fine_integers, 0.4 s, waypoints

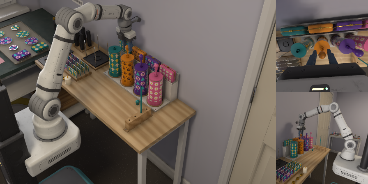R 640 90 255, 9 -1 -100, 0 -100 1, 36. Base. Camera -421 -1155 1359, 51 56 -66, 74 -67 0
63990,9022,25489,31320,-60,1445,3585,0,0,0

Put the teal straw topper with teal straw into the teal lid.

63937,8977,26067,31324,-67,1458,3583,4,0,0
